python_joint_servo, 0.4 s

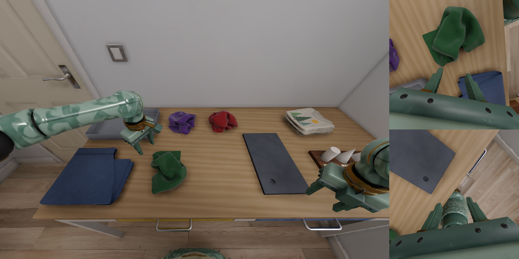R joints 48 98 -60 140 106 -88 112, 275 -381 170, -1 0 -100, -66 -75 0, 57. L joints 85 42 -88 100 113 -104 -31, 480 199 153, -1 0 -100, -84 54 1, 52. Torso joints 340. Base. Head 0 46. Camera 146 0 598, 70 0 -72, 0 -100 0
right.servo_j([0.839, 1.714, -1.039, 2.441, 1.853, -1.537, 1.957])
right.gripper.move(0.057)
left.servo_j([1.483, 0.732, -1.540, 1.754, 1.978, -1.816, -0.542])
left.gripper.move(0.052)
torso.move(0.340)
base.move(0.000, 0.000, 0.000)
head.move(-0.001, 0.800)

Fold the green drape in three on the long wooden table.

right.servo_j([0.839, 1.715, -1.040, 2.441, 1.853, -1.536, 1.956])
left.servo_j([1.441, 0.477, -1.524, 1.483, 1.918, -1.804, -0.708])
left.gripper.move(0.042)
